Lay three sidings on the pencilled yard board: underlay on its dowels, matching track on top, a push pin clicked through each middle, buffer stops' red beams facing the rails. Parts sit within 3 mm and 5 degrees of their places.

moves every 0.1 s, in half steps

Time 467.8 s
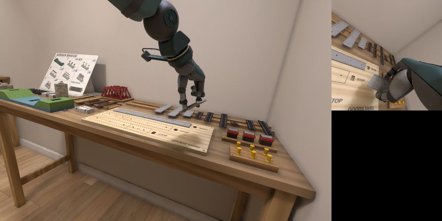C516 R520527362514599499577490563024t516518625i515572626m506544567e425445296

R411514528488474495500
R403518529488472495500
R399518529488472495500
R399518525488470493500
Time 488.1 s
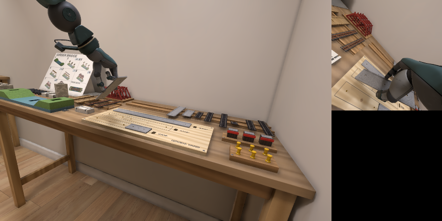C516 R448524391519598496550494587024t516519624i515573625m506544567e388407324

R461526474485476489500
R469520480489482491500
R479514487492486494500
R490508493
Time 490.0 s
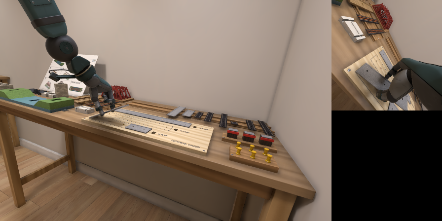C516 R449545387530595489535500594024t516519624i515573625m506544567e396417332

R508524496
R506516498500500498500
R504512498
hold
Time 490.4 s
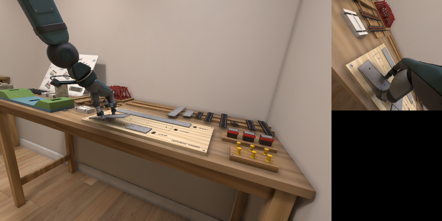C516 R450548386531595489535499594024t516519624i515573625m506544567e398420334

hold
hold
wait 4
R500502500500502502500
R500506500
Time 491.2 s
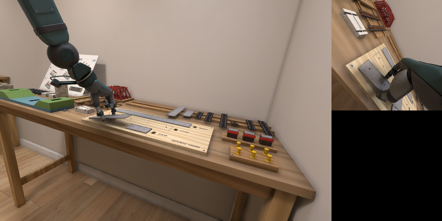C516 R450549386530595489535499593024t516519624i515573625m506544567e399420334

R500508498502502502500
R500508498502502500500
R500508498
R500506500
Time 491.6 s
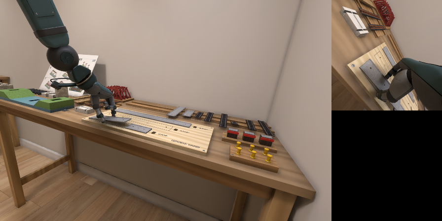C516 R450550386530595490536499593024t516519624i515573625m506544567e399421334

hold
hold
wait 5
Rt500502500i501497500
Rt501500500i500499500
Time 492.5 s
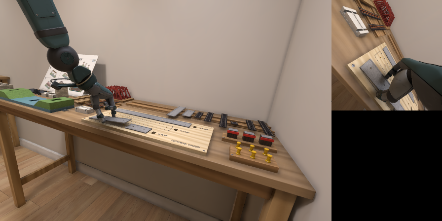C516 R450550386530595490536499593024t516519624i515573626m506544567e399421335

Rt500498500i500502500
Rt500496500i500504500
Rt500495500i500505500
Rt500497500i500504500m500500501
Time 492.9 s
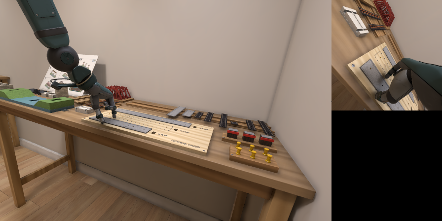C516 R450550386530595490536499593030t516515625i515577626m506544567e399421335

Rm500500504
Rm500500505
Rt499500500m500500505
hold
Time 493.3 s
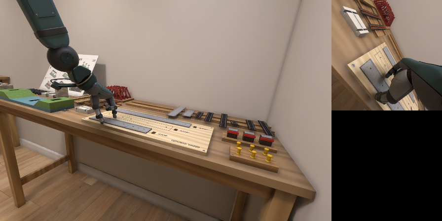C516 R450550386530595490536499593032t515514625i515578626m506544573e399421335

Rm500500502
hold
Rm500500501
R500492500
R500480500
R504466502502504502500
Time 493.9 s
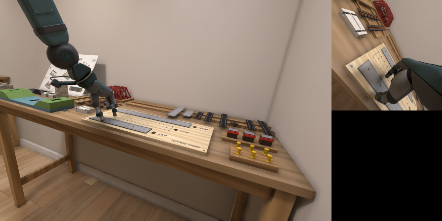C516 R450548386530595490537498593032t515514625i515578626m506544574e399420334

R512460507506510506500
R523462515511518509500
R529472520513524513500
R531480524515526515500
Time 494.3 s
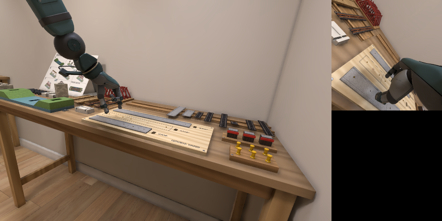C516 R454541390521597494549495587032t515514625i515578626m506544574e397417331

R533484524517528515500
R535486524517528515500
R535488522517526513500
R533488522517526513500
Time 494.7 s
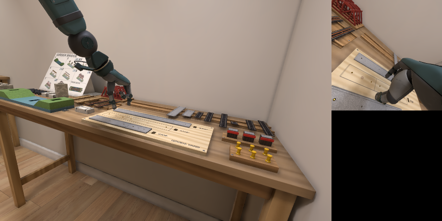C516 R461538395511599502566491575032t515514625i515578626m506544574e400419332

R533486522517526513500
R533486522517526515500
R533488522517528515500
R533488522517528515500
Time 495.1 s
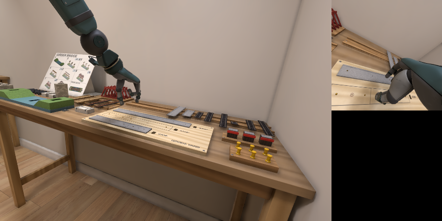C516 R467536400501599513580491559032t515514625i515578626m506544574e402421332

R535488522519526513500
R535488520517526513500
R535488522517526513500
R531488520517524513500
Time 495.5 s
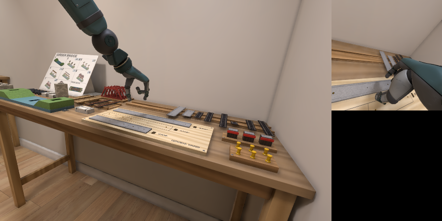C516 R474533405495597526590494542032t515514625i515578626m506544574e404424333

R525490517515520511500
R517492511510514507500
R508496504
hold
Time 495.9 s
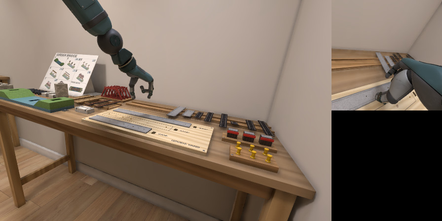C516 R477532407493595532594496534032t515514625i515578626m506544574e406426334

hold
R500500500
B502500499
B508500494
B517500488
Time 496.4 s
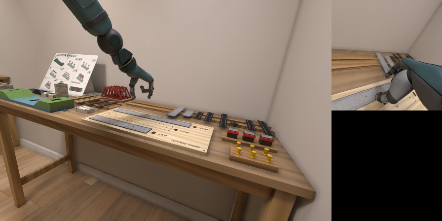C516 R477532408493595532594495534032t515514625i515578626m506544574e406426334

B526500481
B535499475
R502500500 B543499469
B550498464
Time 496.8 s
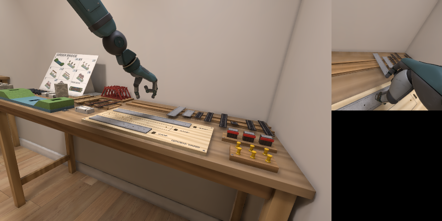C516 R482532412496595532596495527032t515514625i515578626m506544574e405426344

R500502500500500500500 B556498460
B562497455
B567497454
B571497450
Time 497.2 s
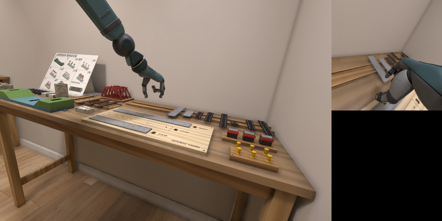C516 R490532419500595532599495515032t515514625i515578626m506544574e405426361

B572497449
R502500499 B573496447
B574496447
B573496449
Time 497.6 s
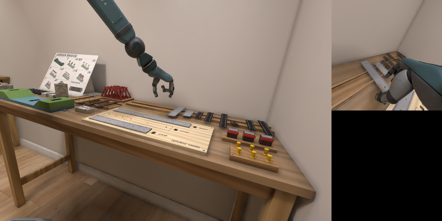C516 R501532426505595532600495499032t515514625i515578626m506544574e409426382

B570497451
B567497453
B562497456
B557497459
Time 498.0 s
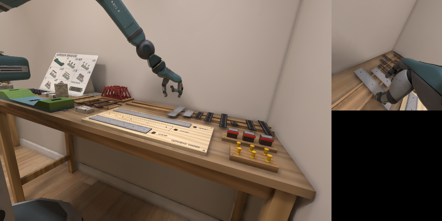C516 R512532432509595531599495485032t515514625i515578626m506544574e414426401

B550498465
B543498471
B534499476
R499498498 B526499482
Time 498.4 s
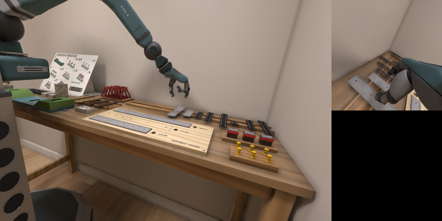C516 R520532434512595530597495476032t515514625i515578626m506544574e419426413

R498498501 B517499489
B508499494
hold
hold
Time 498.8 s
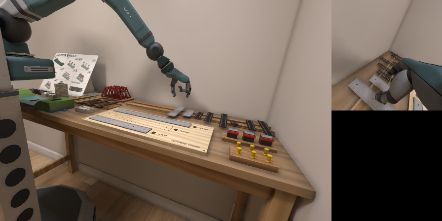C516 R521532436512595530597495475032t515514625i515578626m506544574e421426416

hold
hold
hold
hold
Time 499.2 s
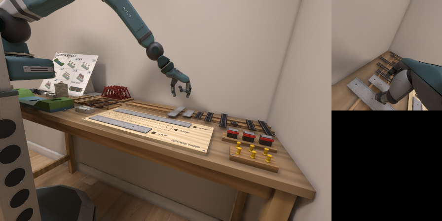C516 R521532436512595530597495475032t515514625i515578626m506544574e421426416

hold
hold
R494514492506506501500 B500500500
R485528484510514500500
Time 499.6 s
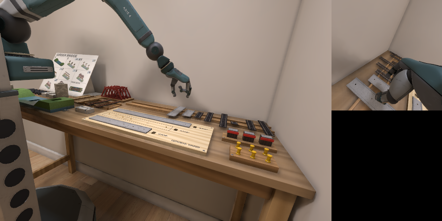C516 R521533435513594531596496473032t515514625i515578626m506544574e421426415

R482534481511516501500
R485530484511514501500
R486526485508512501500
R487522487508510501500
